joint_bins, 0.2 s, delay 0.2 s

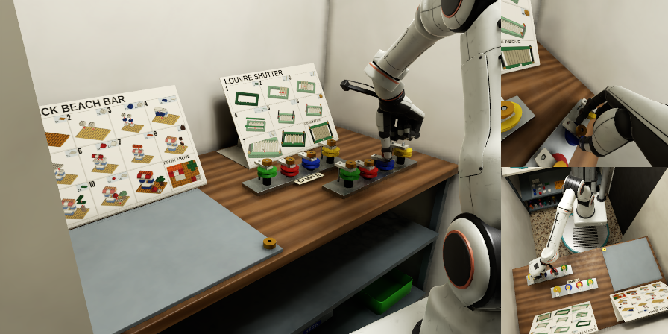R joints 27 22 98 -52 43 58, 614 -369 897, 0 0 -100, 37 -93 0, 9, tips 7 45 177, 37 88 178, 9 63 99, -14 59 88, -31 58 80. Torso joints 427. Base. Camera -155 471 1330, 81 -41 -41, -45 -89 -1

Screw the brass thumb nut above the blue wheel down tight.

128 128 128 128 128 128 0 133 132 128 125 123 127 128 128 128 128 128 128 128 128 128 128 128 128 128
